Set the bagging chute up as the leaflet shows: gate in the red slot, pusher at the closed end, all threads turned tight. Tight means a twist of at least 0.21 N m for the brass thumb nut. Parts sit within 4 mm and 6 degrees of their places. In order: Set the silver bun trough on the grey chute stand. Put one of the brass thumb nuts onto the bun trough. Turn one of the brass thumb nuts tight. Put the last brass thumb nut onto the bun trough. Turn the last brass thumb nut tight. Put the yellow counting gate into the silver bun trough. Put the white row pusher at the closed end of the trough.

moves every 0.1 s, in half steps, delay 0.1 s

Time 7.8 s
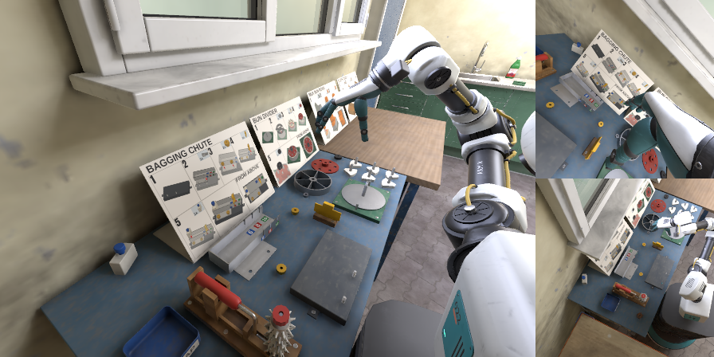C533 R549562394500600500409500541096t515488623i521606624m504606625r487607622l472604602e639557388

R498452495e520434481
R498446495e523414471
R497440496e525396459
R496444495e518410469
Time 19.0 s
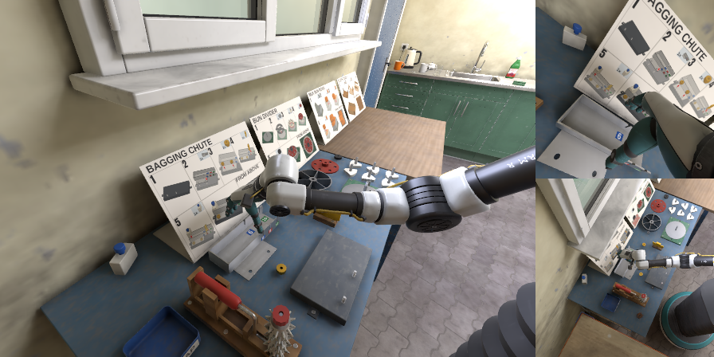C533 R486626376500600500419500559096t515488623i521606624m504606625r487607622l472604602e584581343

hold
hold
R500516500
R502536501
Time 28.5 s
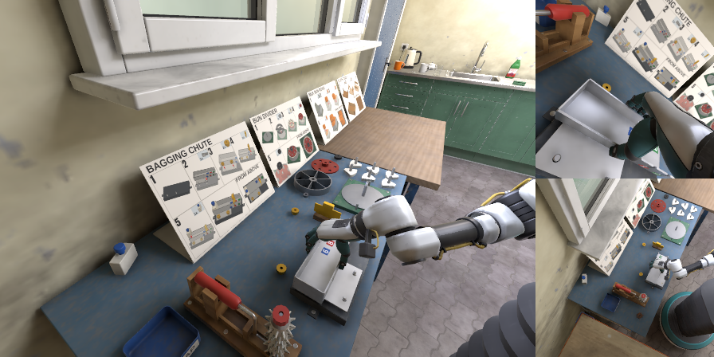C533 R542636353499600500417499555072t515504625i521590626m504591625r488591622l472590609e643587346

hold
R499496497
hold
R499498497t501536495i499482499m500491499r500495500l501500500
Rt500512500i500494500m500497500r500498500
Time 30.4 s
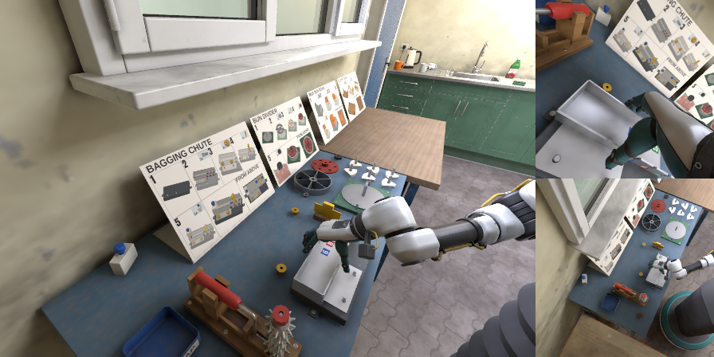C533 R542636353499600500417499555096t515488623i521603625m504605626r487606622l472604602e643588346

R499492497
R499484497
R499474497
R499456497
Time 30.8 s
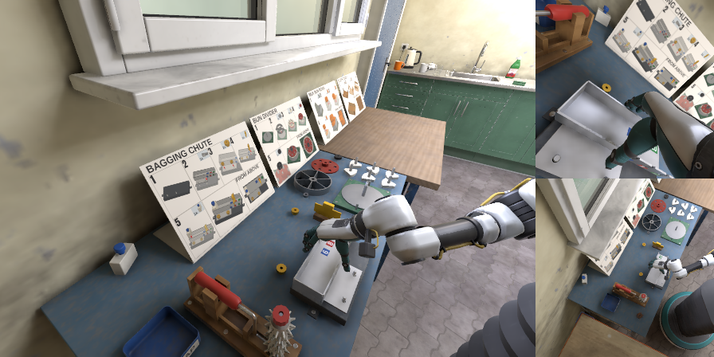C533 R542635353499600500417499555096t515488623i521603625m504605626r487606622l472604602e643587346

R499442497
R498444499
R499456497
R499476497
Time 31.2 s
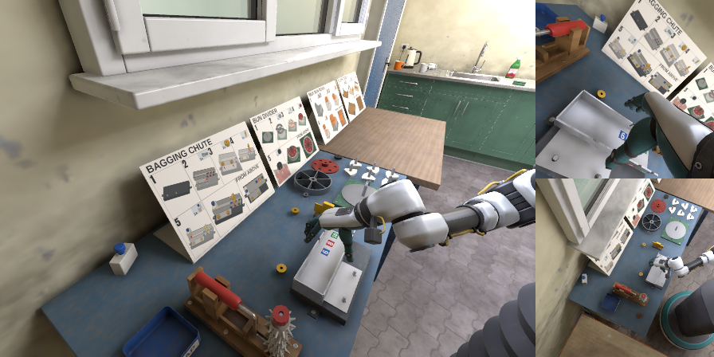C533 R542624353499600500417499555096t515488623i521603625m504605626r487606622l472604602e642584353

hold
hold
hold
Rr500498500
Ri501502499m501500500r500479500l501492504
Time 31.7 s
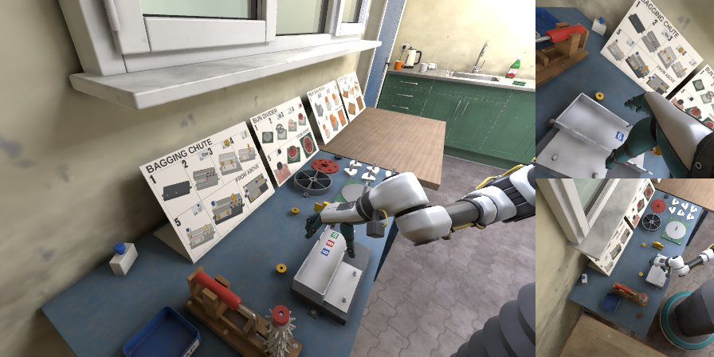C533 R542622353499600500417499555096t515488623i521603625m504605626r487606622l472604602e641583355

Ri502503499m502501500r501448486l503467506
Ri503503499r502442460l507440487
Rr502461448l506446458
Rt500499500r501487462l504473456
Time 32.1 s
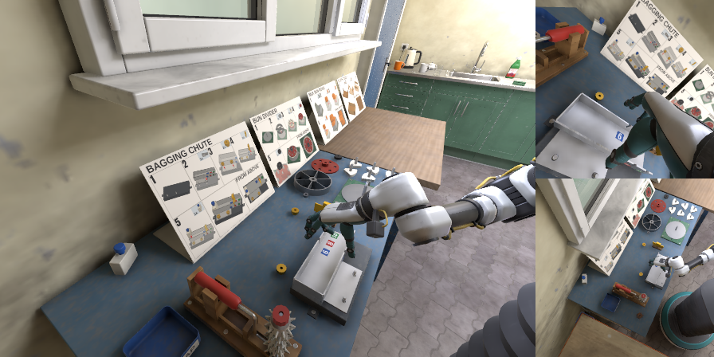C533 R542622353499600500417499555096t515488623i523603625m506606626r489545593l477551599e641583355

Rr501499484l500496474
Rr501500495
R497498501t500507502i500495501m500494500l500501496
R489500519500492500500t500514502i500489501m500488500r500500499
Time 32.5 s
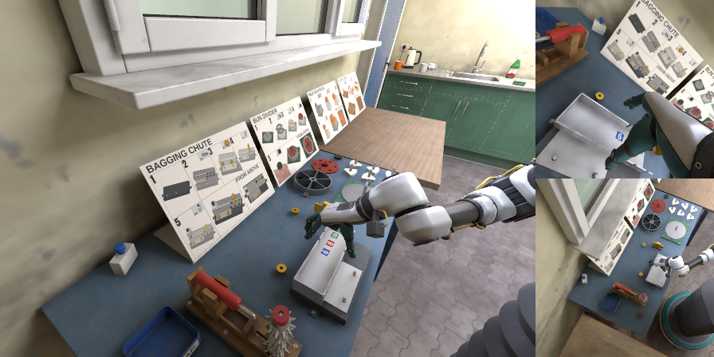C533 R542622353499600500417499555096t515489623i524601626m506605626r490540566l478538562e641583355

R481502542501484498500t500514501i500491500m500489500
R474502563501478498500t500510500i500495498m500489500
R469504572500474500500i500494499m500488500
R469504576498470499500i500490500m500488500
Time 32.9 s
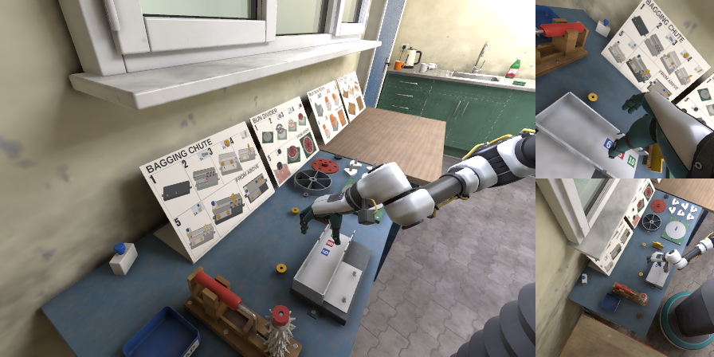C533 R538623364500600501410500544072t515504627i524591626m506591626r490540566l478539560e638571371

R469504581498468499500t500502498i500488500m500488500
R470502579500466500500t500508500i500490500m500495500
R473502572500468500500t500511500i500496500m500496500
R477502565500468500500t500501500l501500499
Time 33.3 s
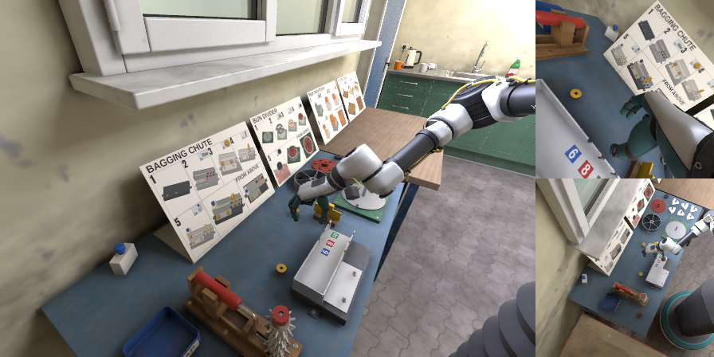C533 R531624381501600500402501522054t515509625i524578626m506579626r490540566l478539560e627541391

R482504561500470500500t501512499i499492499m500491498r500500499l501501498
R489502553501474503500t500503500i500499500m500499500r500501500l501500500
R494500543501476503500t500504500r500500501
R496500539502478501500r500500501l500500501
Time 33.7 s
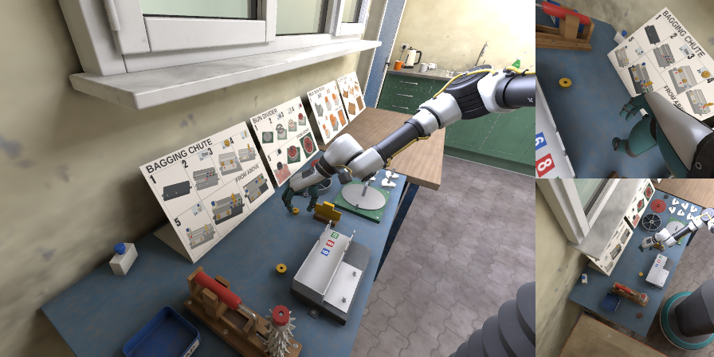C533 R528626393500600500400500502042t516517625i523574625m506574625r490540566l479539559e621536392

R496500537500478500500i500501500
R497502535501478498500
R499502534501474498500
R505502532500470500500
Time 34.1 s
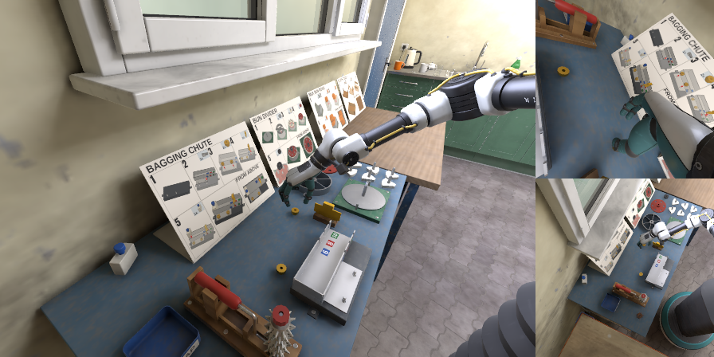C533 R527627403501600500401501483044t515517625i524576626m506576626r490540566l479539560e618538392

R505500532500468500500
R505502532502468501500
R506508526500472500500
R506516517500480500500
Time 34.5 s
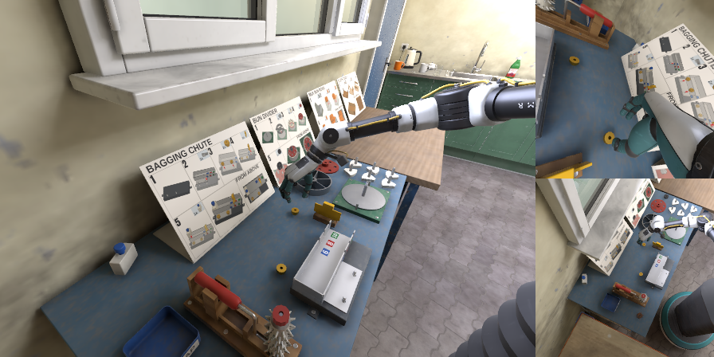C533 R527628410500600500407500464044t515517625i524576626m506576626r490540566l479539560e615543390

R507516508500486500500
R505510503502492501500
R502502501
R503498499501498498500
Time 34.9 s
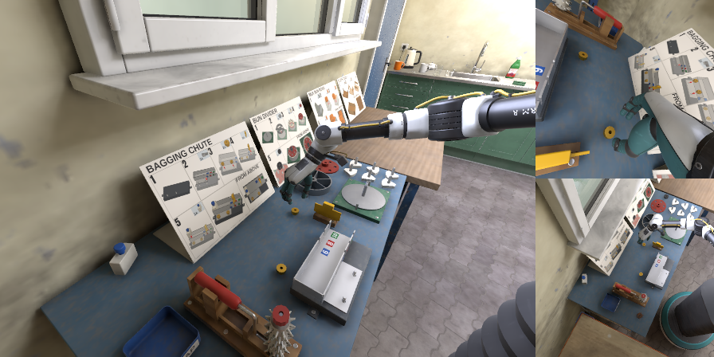C533 R528632412499600500410499456044t515517625i524576626m506576626r490540566l479539560e611551386

hold
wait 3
R502496497
R503494495
hold
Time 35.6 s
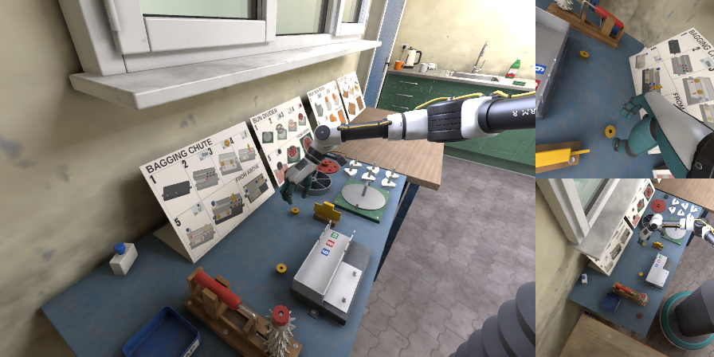C533 R528632412500600500411500455044t515517625i524576626m506576626r490540566l479539560e611551386

hold
hold
R501514498
R504532497502502501500
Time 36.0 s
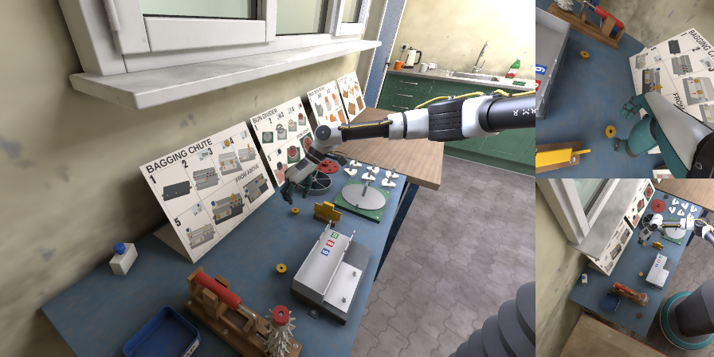C533 R529631412500600500411500455044t515517625i524576626m506576626r490540566l479539560e611550386

R504546497
R505548498
R503540495
R502524497500500500500
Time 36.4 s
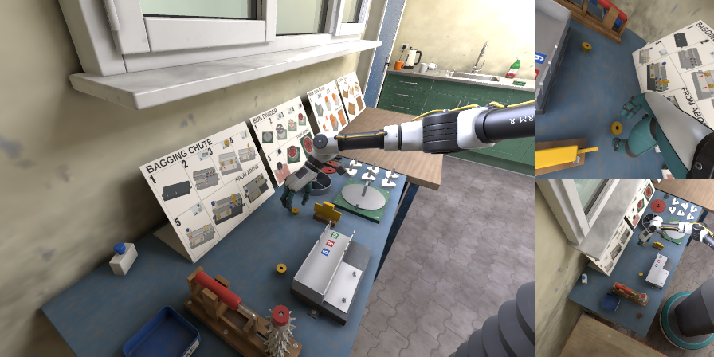C533 R529641412500600500410500456044t515517625i524576626m506576626r490540566l479539560e607558381

R502514497
R502508497
hold
hold
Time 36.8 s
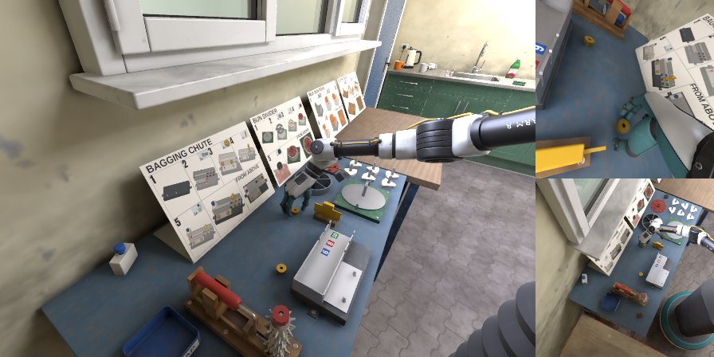C533 R529646412500600500410500456044t515517625i524576626m506576626r490540566l479539560e603561378

R502494497
hold
Rt500507500i500493500m500493500
Rt500513500i500487500m500487500
Rt500512500i500487500m500487500
Rt500508500i500494500m500495500
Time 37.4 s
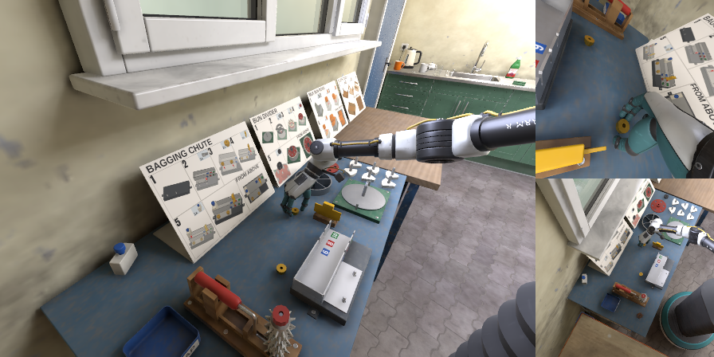C533 R529646412500600500410500456031t515524625i524570626m506569626r490540566l479539560e603561378

Rt500505498i500498499m500498498r500500499l500500499
Rt501512496i499496498m500495497r500500497l500500497
Rt501517494i499492497m500492496
Rt501515495r500500497l501500497
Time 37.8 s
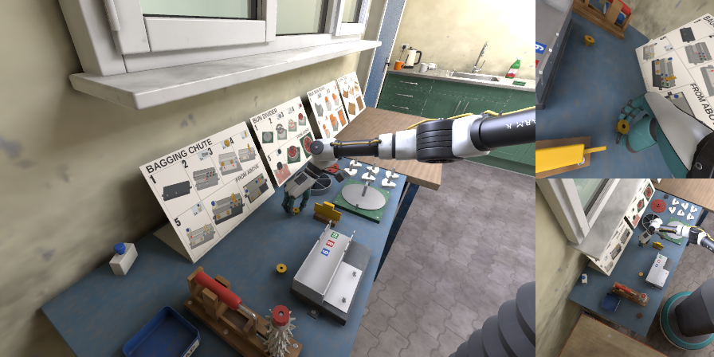C533 R529646412500600500410500456022t516528624i524565625m506565625r490540565l479539559e603561378

R502492497t501515496i499491498m500490497r500500497
R502478497r500500497l501501498
R502458497r500500497l500500498
R499438493
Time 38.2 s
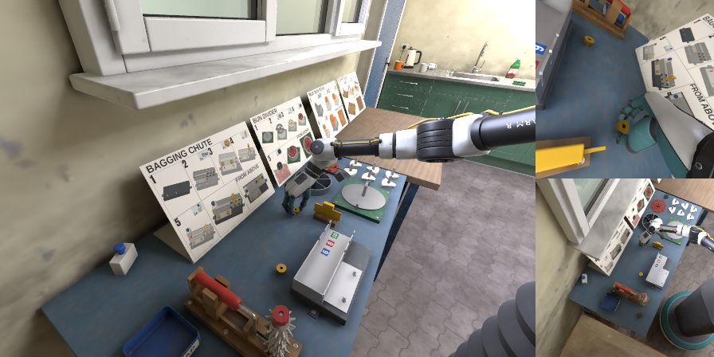C533 R529645412500600500410500456020t516529624i524563625m506565625r490540561l479540556e605560379

R498428483t501517495i499494498m500492497r500500497l500500498
R494428462
R490440444
R490460440r499501499l500501498
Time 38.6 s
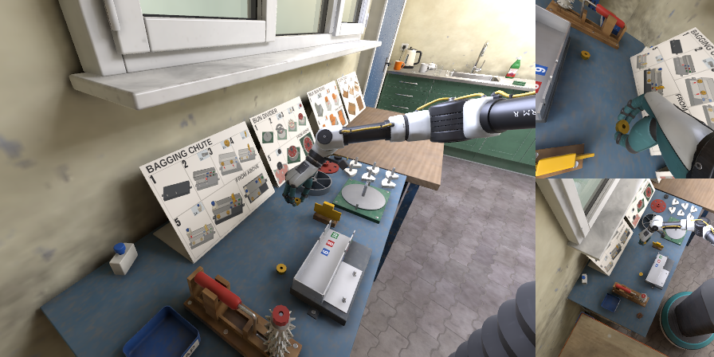C533 R528631409500600501410500456020t516529624i524563625m506564625r491540558l479540553e613549387

R490478448
R494490469
R498494487i498493498r500501499l500501499
hold
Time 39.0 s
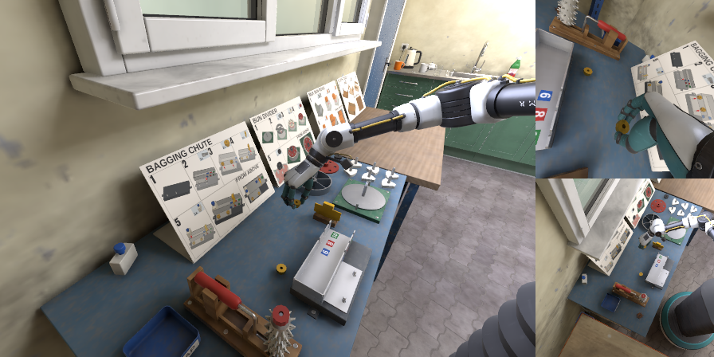C533 R526626399500600500410500456020t516529624i524563625m507564626r490541557l478541551e616542390

hold
Ri499493498r500502499 B499499501
B496498504
B492495509
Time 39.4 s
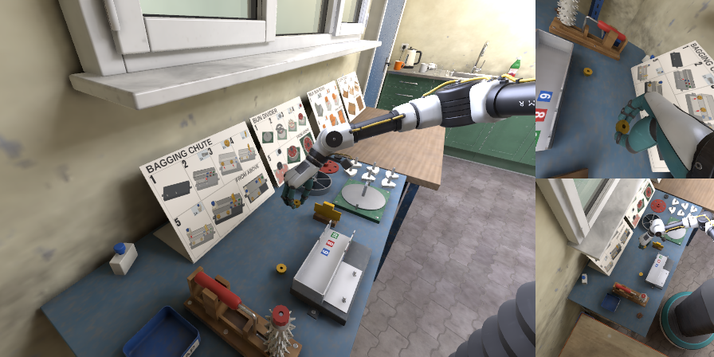C533 R526626399500600500410500456020t516529624i523563625m507564625r490542556l478542551e616541391

B488492514
B485490519
B481488523
B477485527
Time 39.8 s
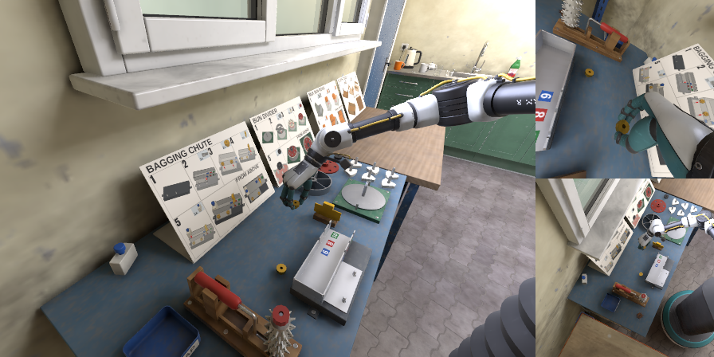C533 R525626398500600500413500451020t516529624i524563625m507564626r490543556l478542551e615542395

B473482531
B471481534
B469479537
B467477539
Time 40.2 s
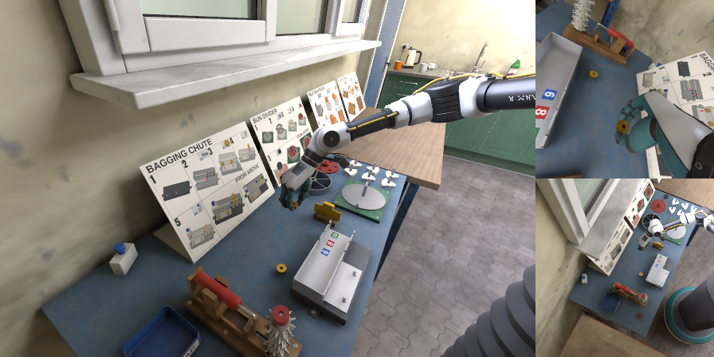C533 R524626397500600500417500444020t516529624i524563625m507564626r490543556l478542551e614542400

B465476542
B464476544
B462474545
B462474545
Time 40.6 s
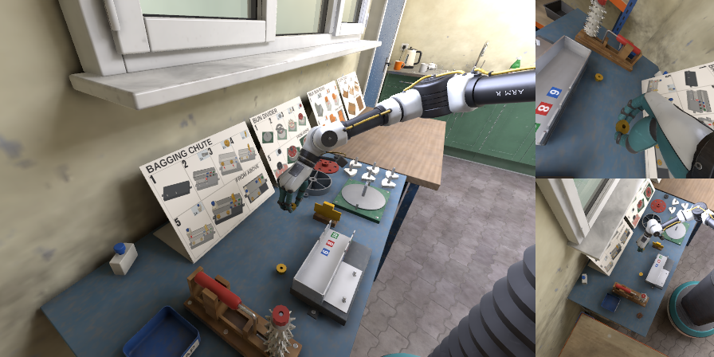C533 R522626395500600500425500434020t516529624i524563625m507564626r490543556l478542551e611542409

B462474545
B462474545
B463475545
B465476543
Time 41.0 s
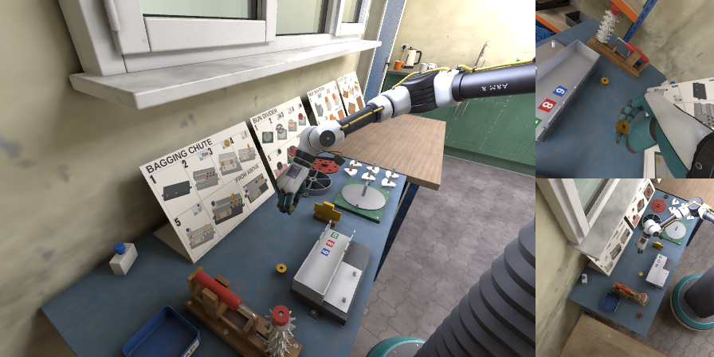C533 R521626392500600500436500424020t516529624i524563625m507564626r490543556l478542551e605542421

B466477540
B468479537
B470480535
B473482532
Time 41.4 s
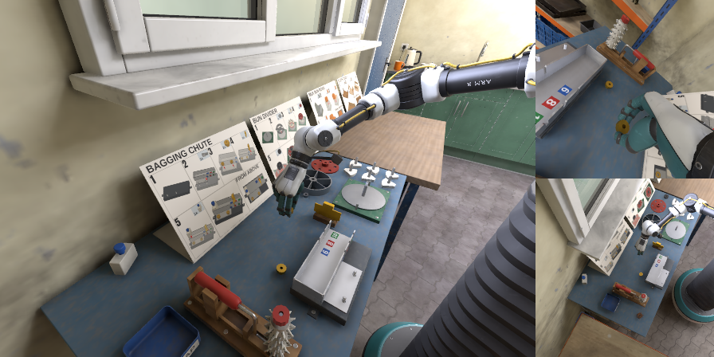C533 R520626390500600500444500417020t516529624i524563625m507564626r490543556l478542551e601541427

B476484529
B480487524
B483489520
B487492515
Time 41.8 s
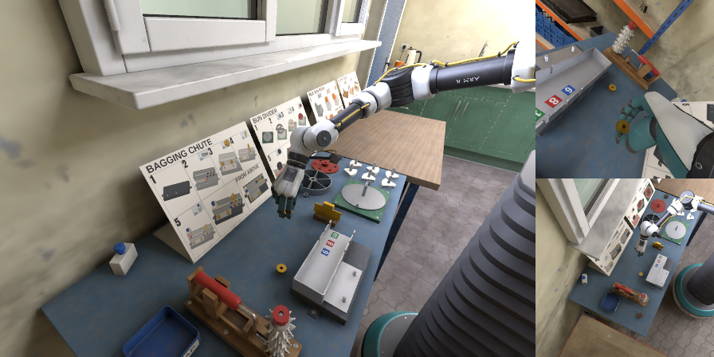C533 R519626388500600500452500412020t516529624i524563625m507564626r490543556l478542551e597541432

B491494511
B495496506
hold
hold
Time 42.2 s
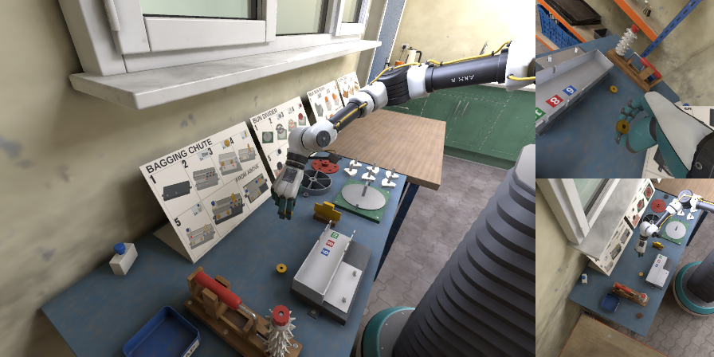C533 R519626387500600500455500411020t516529624i524563625m507564626r490543556l478542551e595541434

hold
hold
hold
R515496474500484500500
